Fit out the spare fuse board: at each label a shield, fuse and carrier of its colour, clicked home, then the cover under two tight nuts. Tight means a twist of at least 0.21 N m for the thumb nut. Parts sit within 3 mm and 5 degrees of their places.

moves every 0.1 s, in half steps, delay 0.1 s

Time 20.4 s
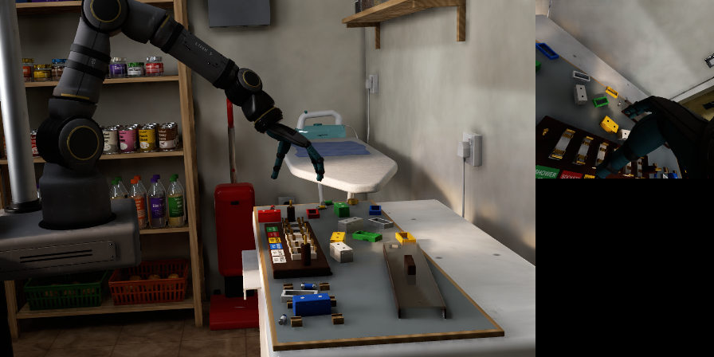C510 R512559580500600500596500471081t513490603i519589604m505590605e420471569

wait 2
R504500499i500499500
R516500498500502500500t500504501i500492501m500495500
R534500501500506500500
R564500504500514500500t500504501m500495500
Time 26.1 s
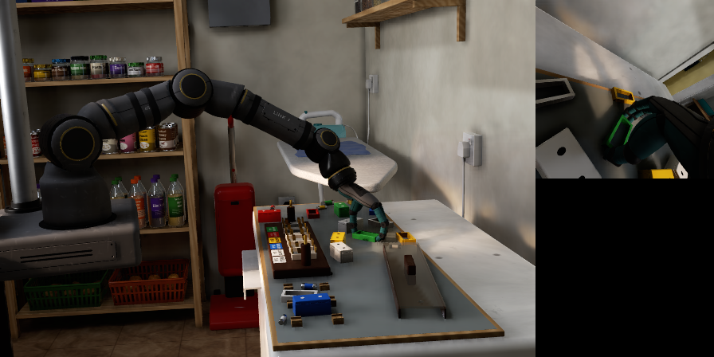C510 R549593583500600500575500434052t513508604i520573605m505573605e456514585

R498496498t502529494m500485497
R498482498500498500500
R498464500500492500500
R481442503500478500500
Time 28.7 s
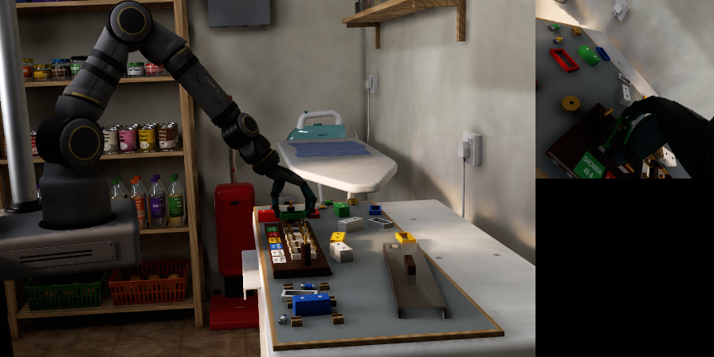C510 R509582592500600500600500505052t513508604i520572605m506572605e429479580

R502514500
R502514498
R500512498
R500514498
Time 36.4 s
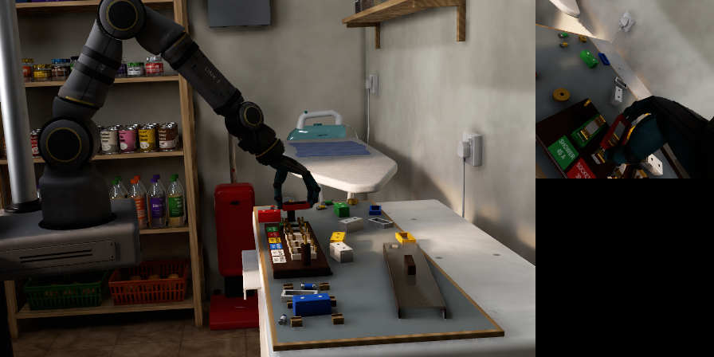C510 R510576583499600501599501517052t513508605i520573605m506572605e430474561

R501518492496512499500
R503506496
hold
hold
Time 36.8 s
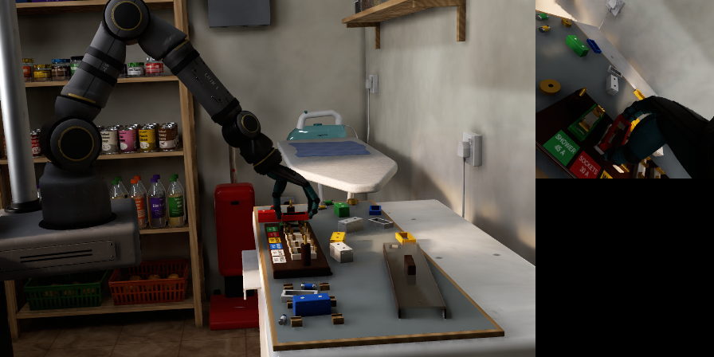C510 R509580581499600500600501506052t513508605i520573605m506572605e430476570

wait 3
R500500500
R500502502500498500500
R498506502
R500510500
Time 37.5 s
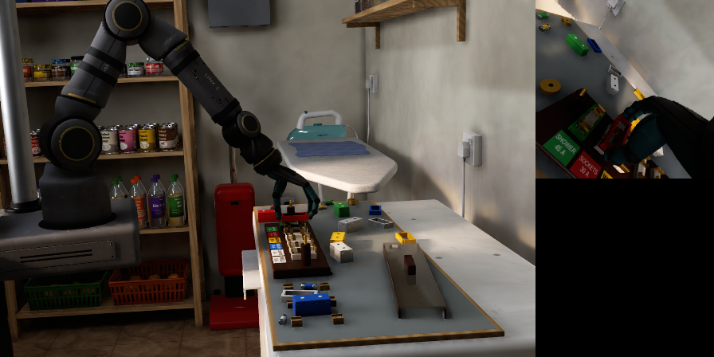C510 R509580581499600500600501506052t513508605i520573605m506572605e430476570

R500512500
R500512498
R500512498
R500514498
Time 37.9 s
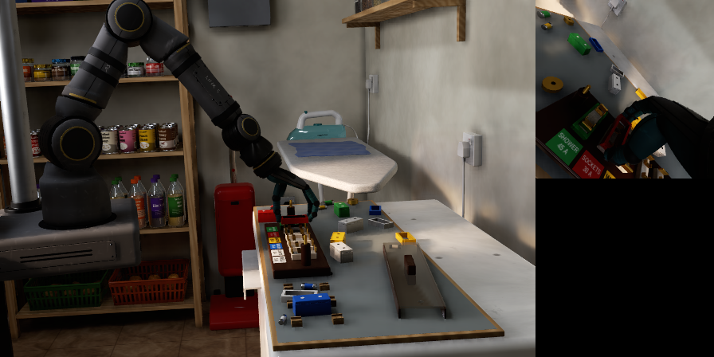C510 R509582581499600500600501507052t513508605i520573605m506572605e431477572

R500514500
R500514500
R500512500
R500514498
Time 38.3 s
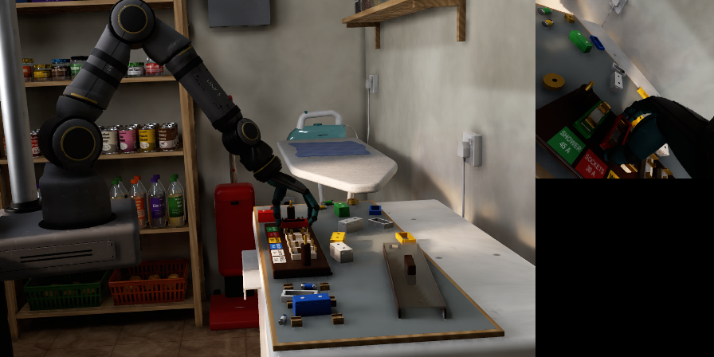C510 R509584581499600500600501507052t513508605i520573605m506572605e432478573

R500514498
R500514498
R500512500
R500512500
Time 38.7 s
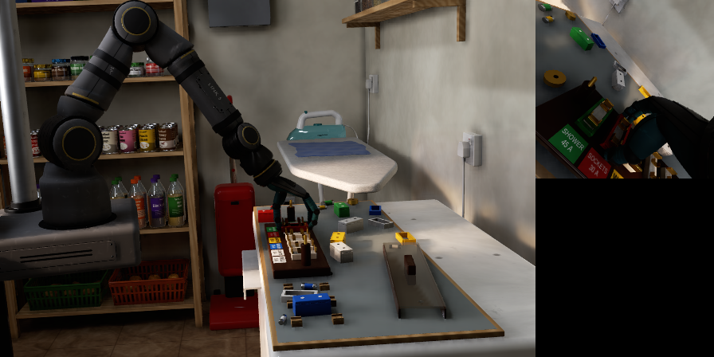C510 R509586581499600500600501507052t513508605i520573605m506572605e433479575

hold
hold
R500502498
hold
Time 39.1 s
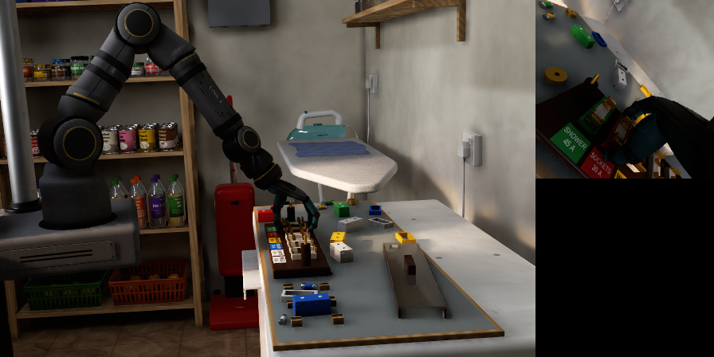C510 R509588581499600500600501507052t513508605i520573605m506572605e434480576

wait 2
Rt500515499i500493500m500492499
R500498498t500499500i500499500m500499500
R500496500i500501500m500501500
R500494500t500499500i500502500m500502500
R500482500t500499500i500502500m500502500
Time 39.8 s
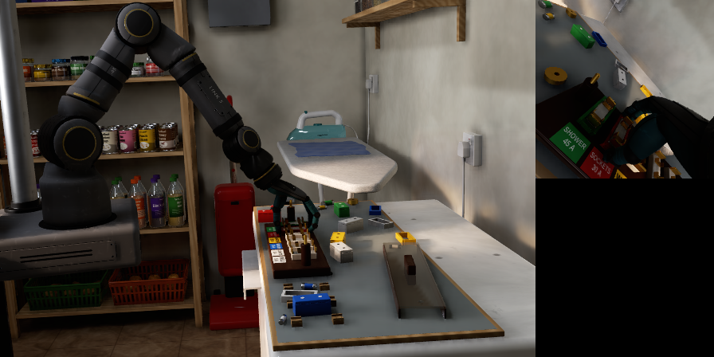C510 R509588581499600500600501507055t513506605i520574605m506574605e434480576

R500466498t500498500i500503500m500502500
R502440498t500491500i500508500m500508500
R500422498t500492500i500507500m500507500
R502420498t500494500i500504500m500504500
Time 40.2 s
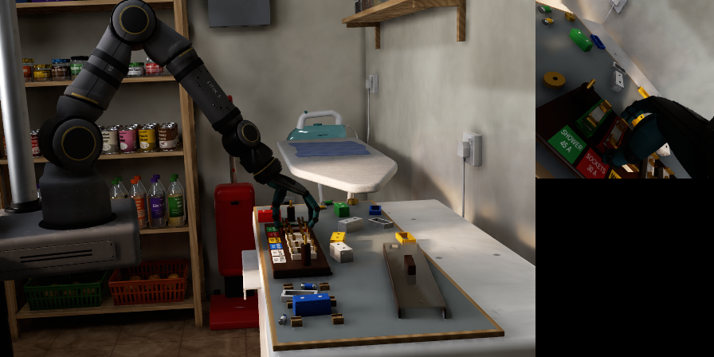C510 R509583581499600500600501507062t513503605i520578606m506577605e432477573

R500430498t500499500i500499500
R500454500
R500476500
hold
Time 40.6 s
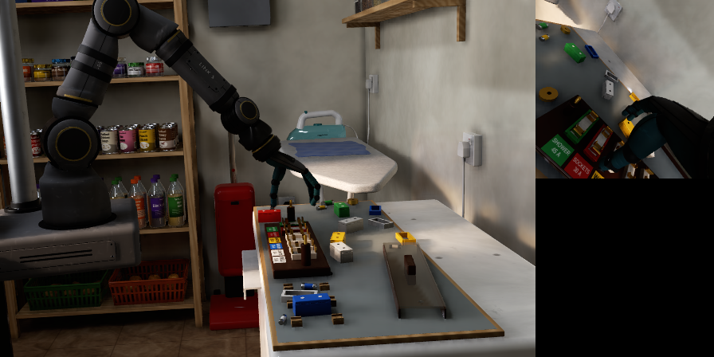C510 R509572581500600500600500507071t513497605i520581606m506581605e426473565

hold
hold
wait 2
B501503498
B506512494
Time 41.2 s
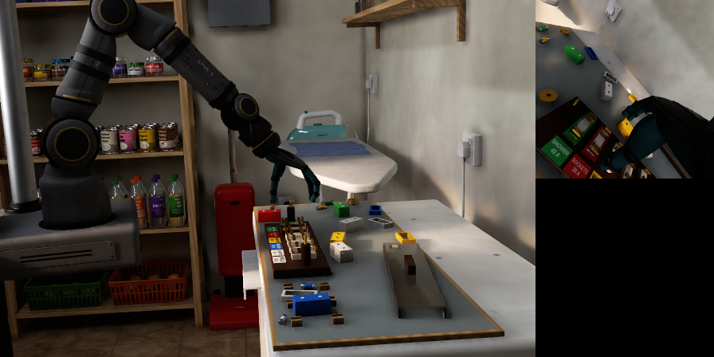C510 R509571581499600500600501507071t513498605i520581606m506581605e426472564

B512525487
B518538481
B523548475
B526554472
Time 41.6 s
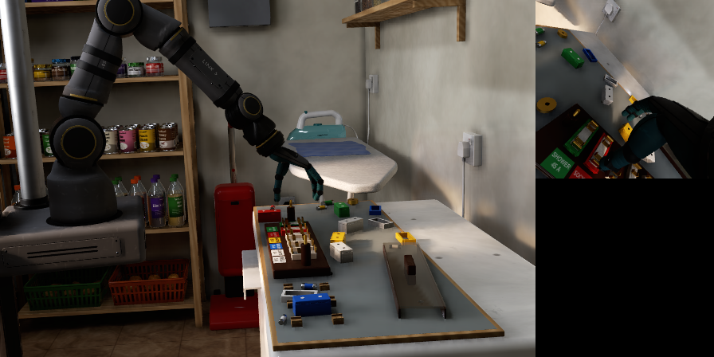C510 R512571586499600500600501504071t513498605i520581606m506581605e428472573

B528557470
B528557470
B526553472
B522546476
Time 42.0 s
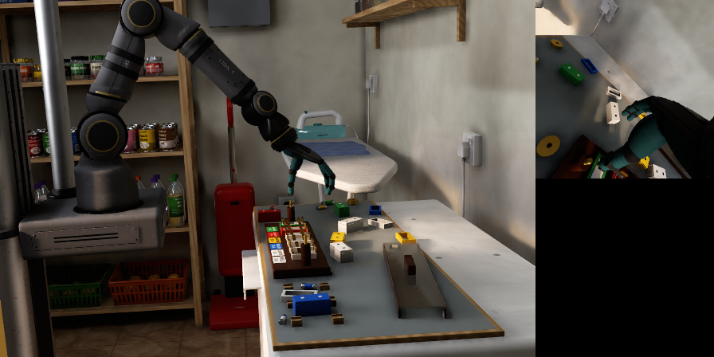C510 R520571601499600500600501495071t513498605i520581606m506581605e435472594

B517536481
B511523488
hold
hold
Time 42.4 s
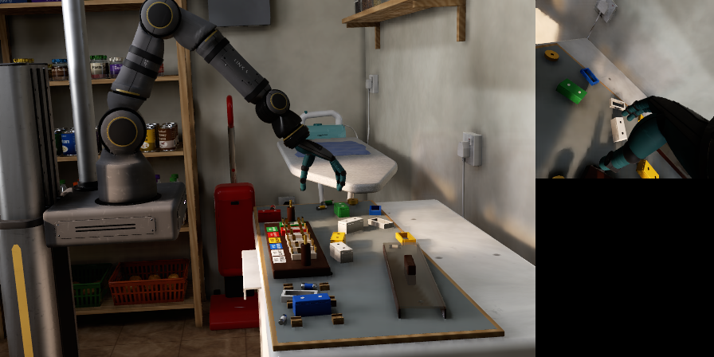C510 R527571610499600500599501490071t513498605i520581606m506581605e441472607

hold
hold
hold
hold
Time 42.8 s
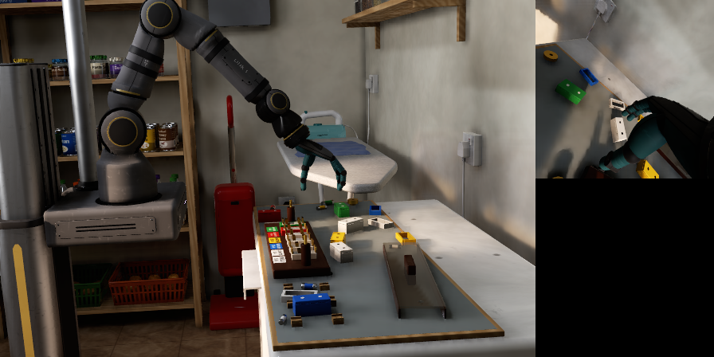C510 R527571610499600500599501490071t513498605i520581606m506581605e442472608

R502500498500502500500
R516500498500510500500
R535500497500522500500
R565500496500544500500
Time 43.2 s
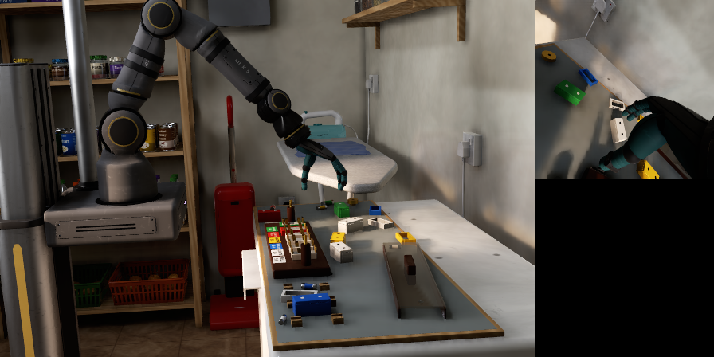C510 R528571610499600500599501487071t513498605i520581606m506581605e442473608

R594500492500562500500
R619504492500578500500
R631514492498588498500
R625534493498590498500
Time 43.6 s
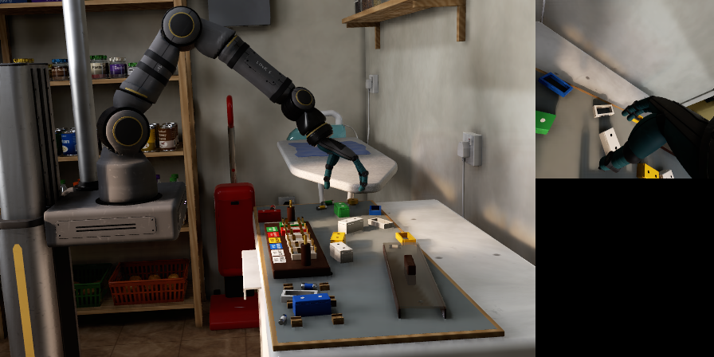C510 R542571609498600501589502455071t513498605i520581606m506581605e451479616

R610552497498586498500
R575562499498572498500
R545560499498556498500
R518542499498534498500
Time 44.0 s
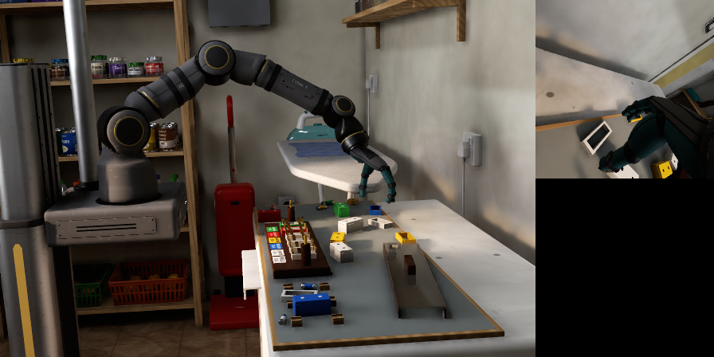C510 R559579608499600500560501420071t513498605i520581606m506581605e468498625

R506524499
hold
hold
hold
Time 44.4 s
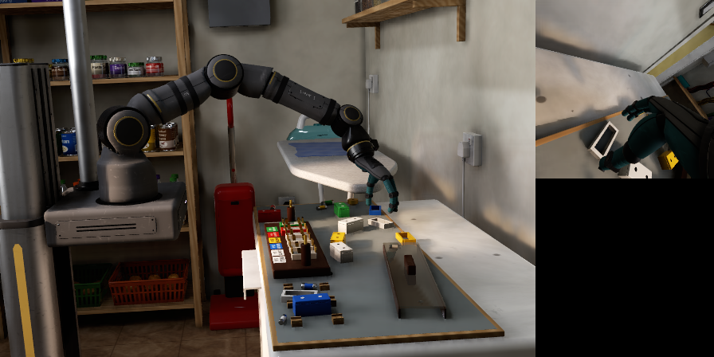C510 R560583609500600500551500414071t513498605i520581606m506581605e472507626

R500516498502502500500
R500534498
R500550498
R502554498
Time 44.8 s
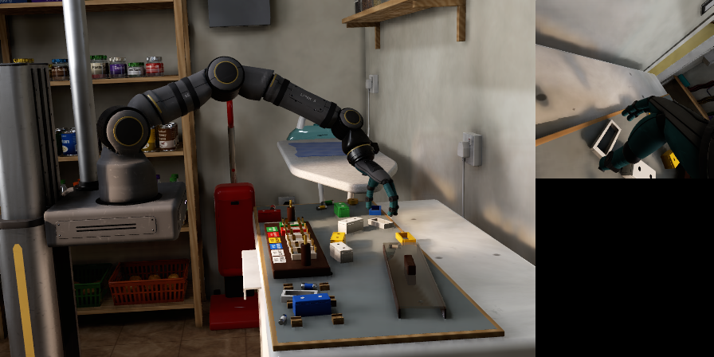C510 R560586608500600500551501414071t513498605i520581606m506581605e472508626

R500540498500500498500
hold
hold
hold
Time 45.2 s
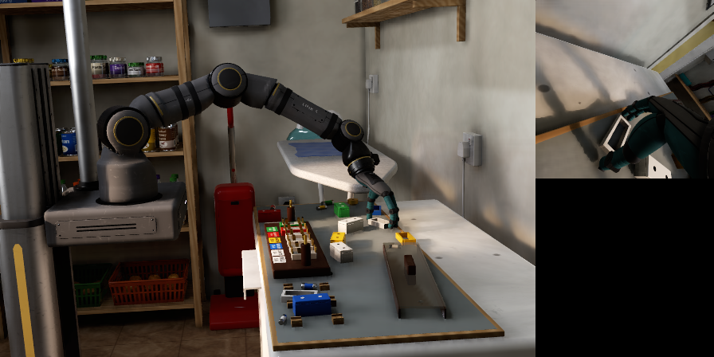C510 R561592608500600501551500414071t513498605i520581606m506581605e474512627

hold
Rt500502500i500498500m500497500
Rt500508500i500493500m500492500
Rt500511500i500489500m500488500
Rt500511500i500489500m500489500
Rt500503500i500499500m500498500
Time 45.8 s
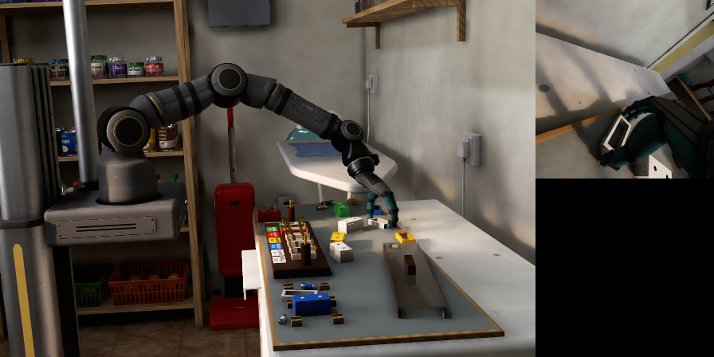C510 R561592608500600501551500414058t513504605i520574606m506574605e474512627

Rt501513500i499497500m500496499
Rt501524497i499492499m499491498
Rt501527496i499488499m499488497
Rt501527495i499486499m499485497
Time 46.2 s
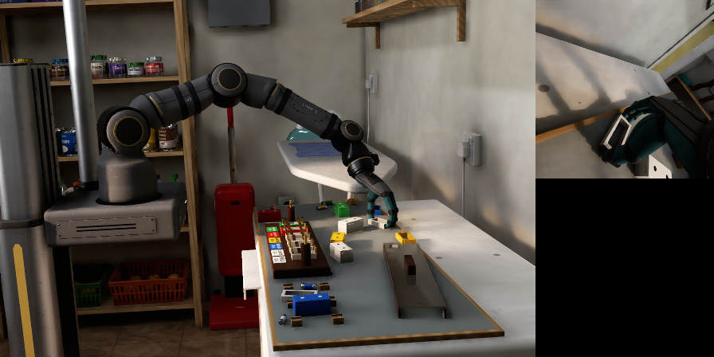C510 R561592608500600501551500414053t513507605i520573606m506573605e474512627

R500496498t501527495i499484499m500484497
R500490498
R500476498500496500500i499485499
R495460493500492500500
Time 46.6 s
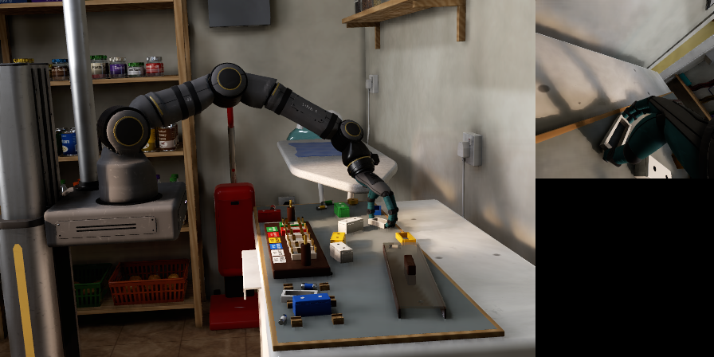C510 R561592608500600501551500414052t513507605i520572605m505572605e474512627

R478444470500478500500
R456434443500464500500
R431444410500450500500
R410460391500442500500
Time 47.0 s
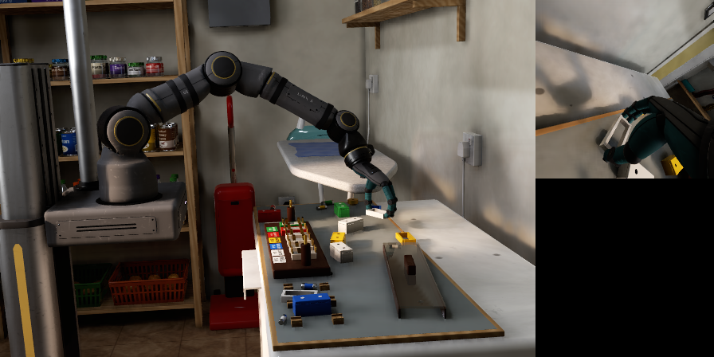C510 R558585605501600500559500419052t512507605i520572605m506572605e470502625

R397482379500438500500
R395494379500438502500
R404500388502444502500
R416500402502450502500
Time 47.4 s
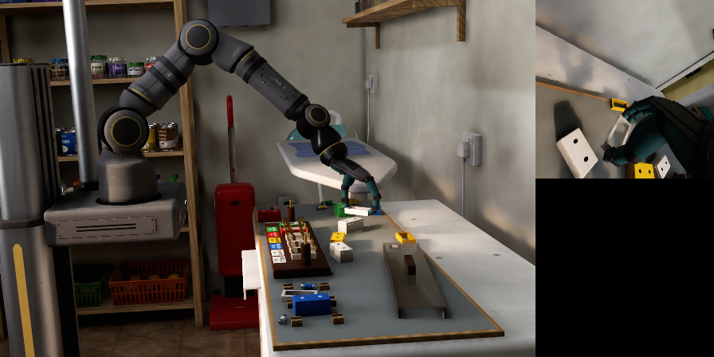C510 R543580587501600500582500442052t512507605i520572605m506572605e460485614

R427500412502456500500
R436500419500460500500
R439500424500462500500
R443498426500464500500
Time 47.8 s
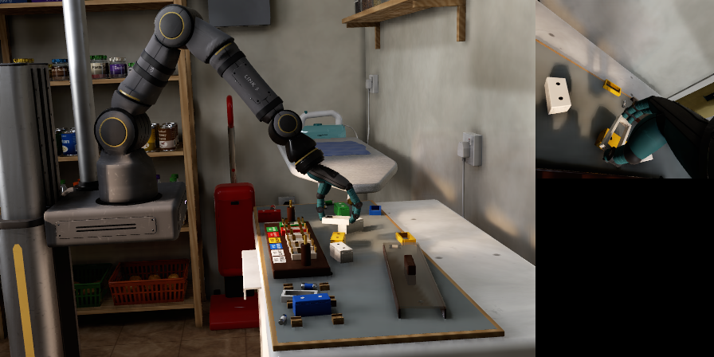C510 R531580572500600501594501466052t512507605i520572605m506572605e451478593

R441498426502464500500e412518361
R439498420502462498500e396534359
R436498417502458498500e386550363
R441494422502462498500e389558382
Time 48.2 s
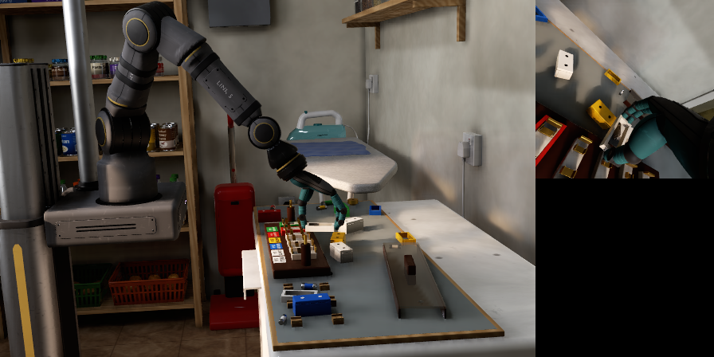C510 R521581560499600500599501486052t512507605i520572605m506572605e439480572

R451494434502468498500e405554410
R468494457502480498500e438540444
R483498477e468522473
Re487510490
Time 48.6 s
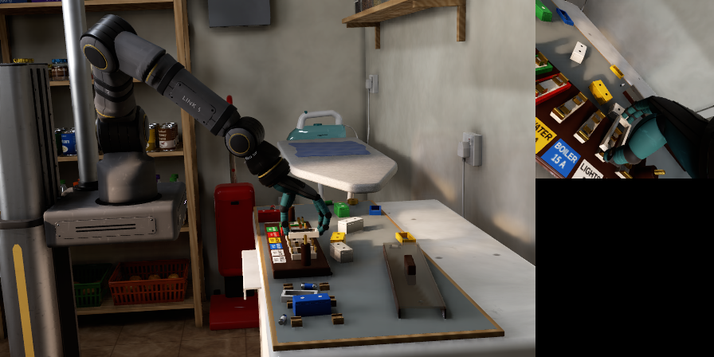C510 R512580549500600501600500505052t512507605i520572605m506572605e423488556

hold
hold
hold
R502500500
hold
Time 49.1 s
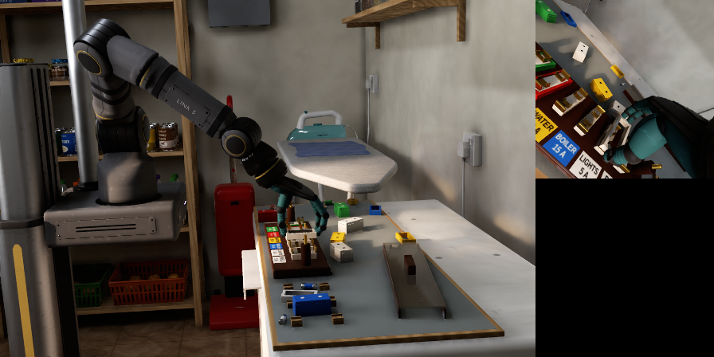C510 R511580548500600501600500506052t512507605i520572605m506572605e422489555

R502500502
R502500502
hold
hold
R502500500
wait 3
R500502500
R500506500
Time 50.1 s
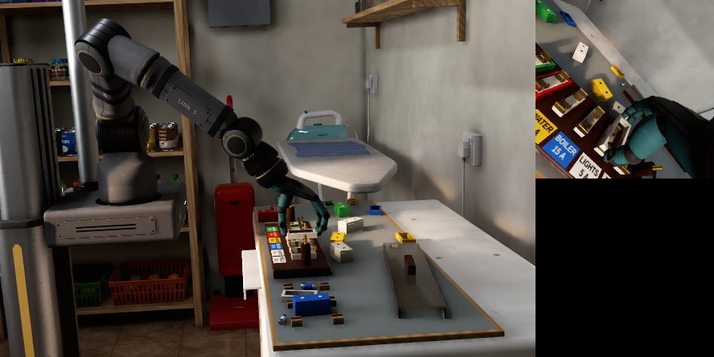C510 R512580548500600501600500506052t512507605i520572605m506572605e422489555

R500508500
R502512502
R502512502
R502514500t503528495
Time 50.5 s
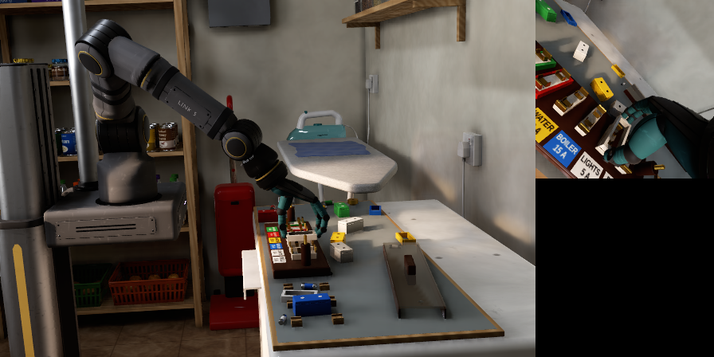C510 R512581548500600501600500506052t512507605i520572605m506572605e422490555

R502512500
R502512500
R500512500
R500514500
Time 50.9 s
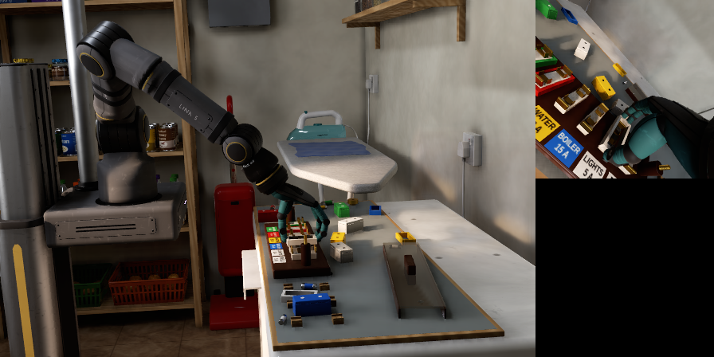C510 R512583548500600501600500506052t513507605i520571605m506571605e423490554

R500514500
R502514500
R502514500
R502514500
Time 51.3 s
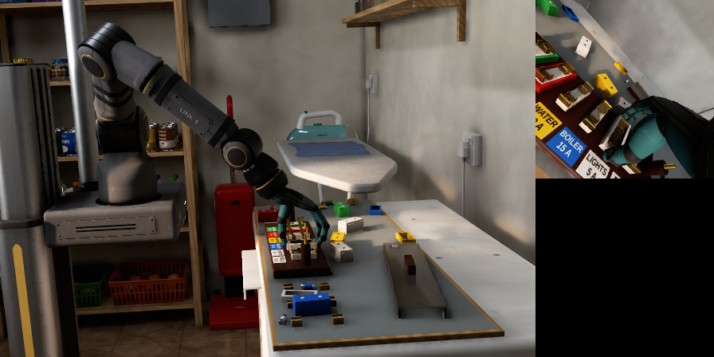C510 R512586548500600501600500506052t513507605i520572605m506571605e424491553

R502512500
R502510500t501529495i500486499
hold
hold
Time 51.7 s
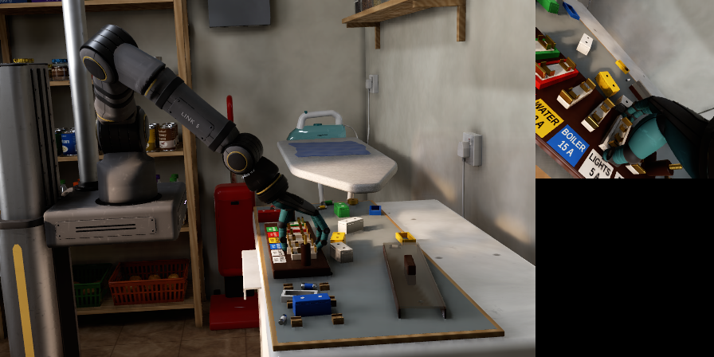C510 R512587548500600501600500506052t513506605i520571605m506571605e425492553

hold
Rt500516499i499493500m499492499
R500502500t500502500i500499500m500499500
Rt500499500i500501500m500501500
R500498500t500499500i500502500m500502500
R500484500t500499500i500502500m500502500
R499468492t500498500i500503500m500503500
R498462461500504500500t500493500i500507500m500507500
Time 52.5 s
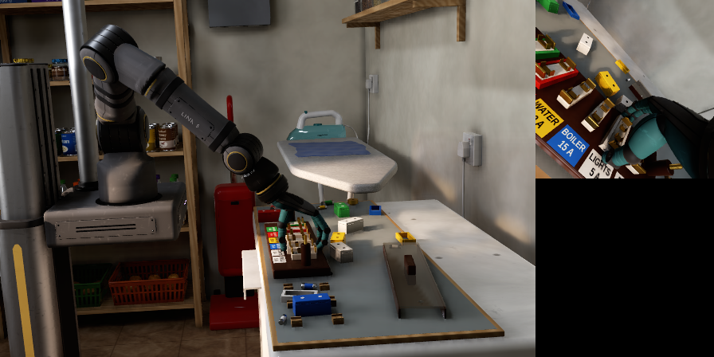C510 R512587548500600501600500506057t513504605i520574606m506573605e425492553

R495466424500510500500
R493478388500516500500t499496500
R493486363500518500500
R491494351498520500500
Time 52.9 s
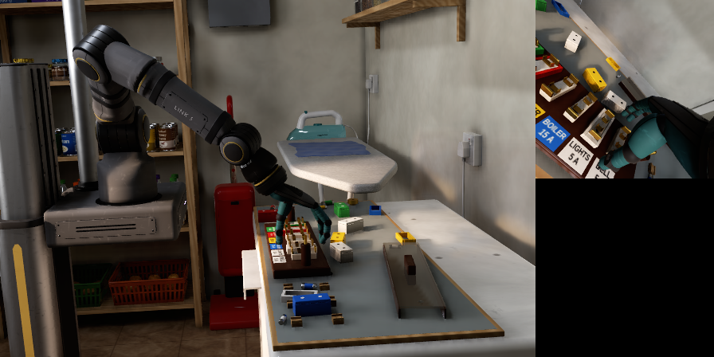C510 R511582539500600501600500502070t513497605i520580606m506580605e421493552

R489498349498520500500
R488504353498518500500e501560466
R490506365498518500500e507560469
R492512392498514500500
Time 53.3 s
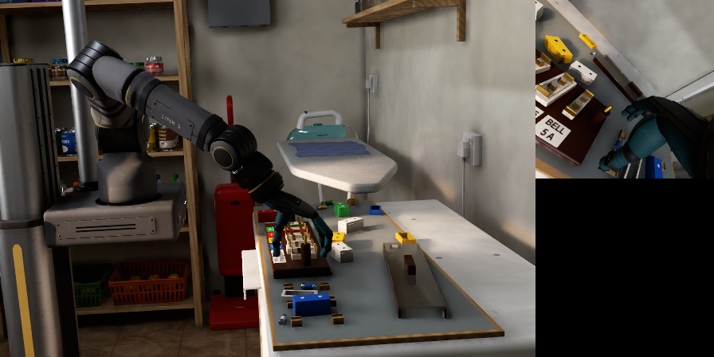C510 R510581515500600501600500492070t513498605i520580606m506580605e420501546

R496516420498512500500
R497514455
R499508478
hold
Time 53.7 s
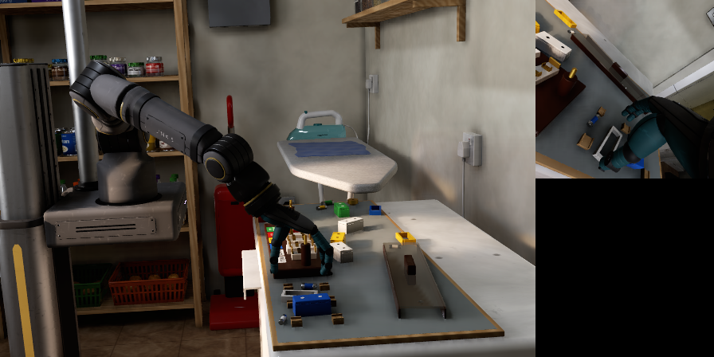C510 R508583500500600501599500485070t513498605i520580606m506580605e422509543

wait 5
R500498502
hold
hold
hold
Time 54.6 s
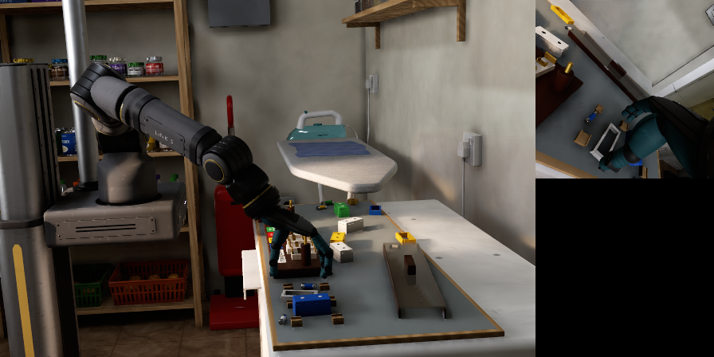C510 R508583499501600500599499484070t513498605i520580606m506580605e422509543

R502502502491500503500t500502500i500498500m500498500
R504510503481500503500t500503500i500499500
R505524505473502506500t500512501i499494501m500493500
R503538505471502506500t500501500i499500500m500499500
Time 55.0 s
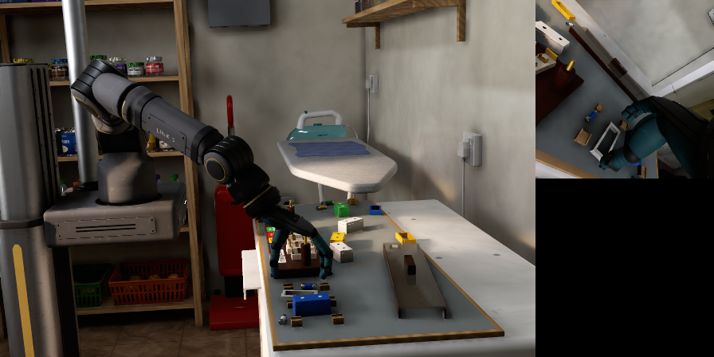C510 R508584499499600495599500484066t513500605i520579606m506579605e422508543

R502546502477502505500m500501500
R502546502i500502499
R502532500
hold
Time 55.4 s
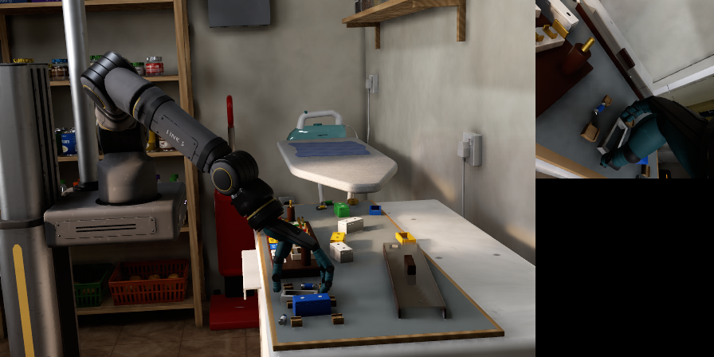C510 R509591499497599483599500483065t512501605i519579605m506578605e426505545

hold
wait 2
Rt500504500i500494500m500494500
Rt500509500i500489500m500489500
Rt500502500i500498500m500498500
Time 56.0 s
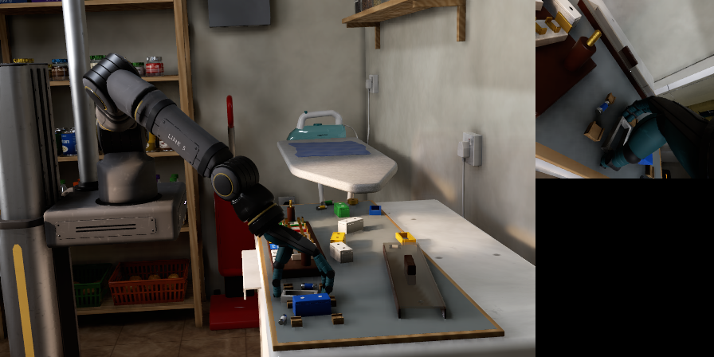C510 R509593499497598483599500483064t512501605i520578605m506578605e427505545

Rt501511500i500495501m500495500
Rt501522498i500491500m499492499
Rt502528496i499486499m499487498
R500498500t501525496
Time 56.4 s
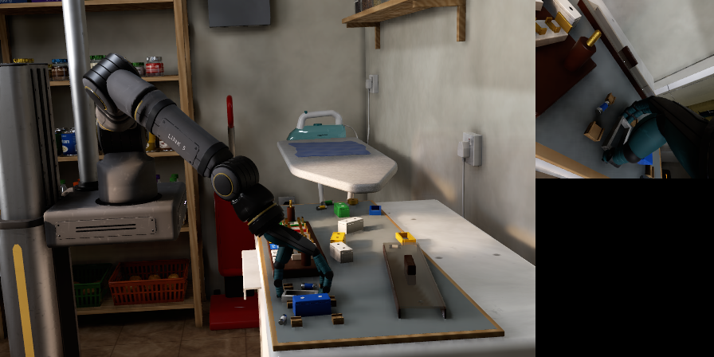C510 R509593499497598483599500483054t513507605i520573606m506573605e427505545

R500496500t502527495i499484498m500485497
R500486500
R500470502500498500500t501527495
R501446506500496500500
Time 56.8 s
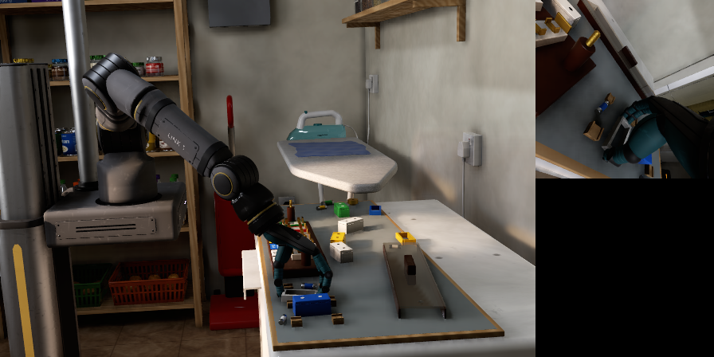C510 R509592499497598483599500483052t513507605i520572605m506572605e427505545

R502416510500492500500
R504394527500490500500
R505380549500486500500
R508392582500486500500
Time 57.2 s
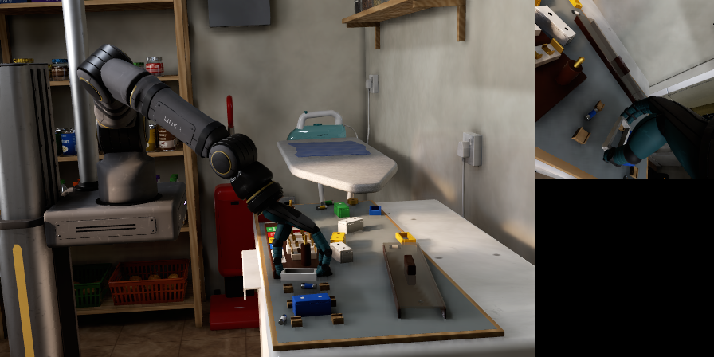C510 R509581500498598483599500486052t512507605i520571605m506572605e424500547

R509418613500484500500
R514454636502484500500e486434554
R514490648502484502500e498444552
R513526640502484502500
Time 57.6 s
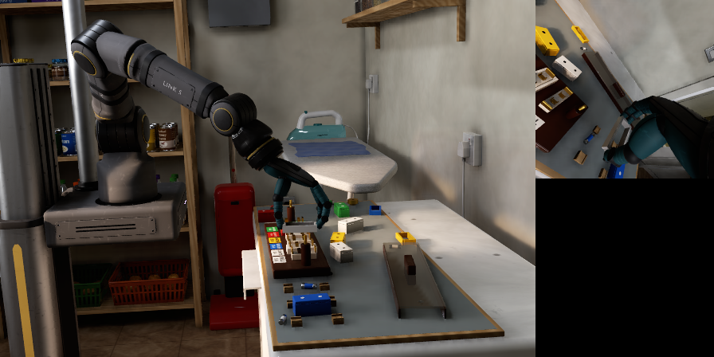C510 R510566516500598482600499495052t512507605i520571605m506572605e420488555

R512560619502486500500
R507576584502488500500
R505574549502490500500
R502556525
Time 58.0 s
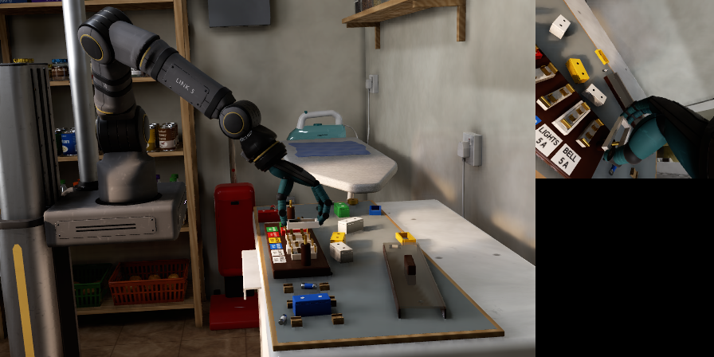C510 R512573535501598482600500503052t512507605i520571605m506572605e423483561

R500532510500496500500t503528495
R501514504
hold
hold
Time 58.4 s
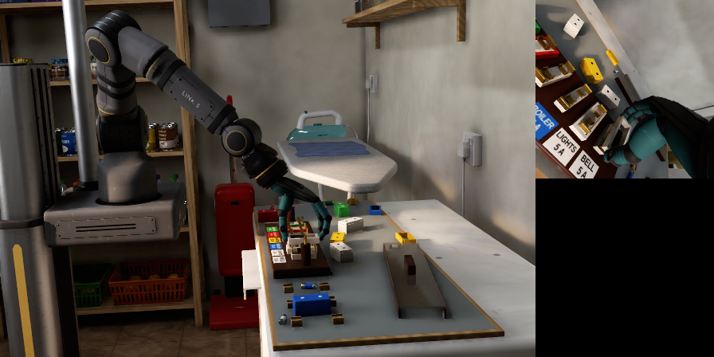C510 R512580538501599483600500506052t513507605i520571605m506572605e426485560

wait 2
R500500500
R500502500
R500506500
R500510500
R500514500
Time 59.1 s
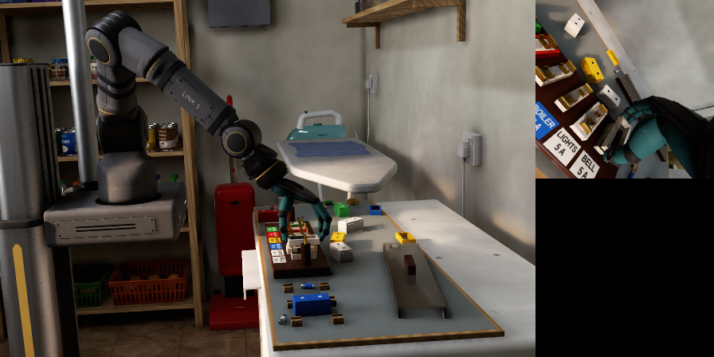C510 R512580538501598483600500506052t513507605i520571605m506572605e426485559

R502514500
R502514500
R502512500
R500512500
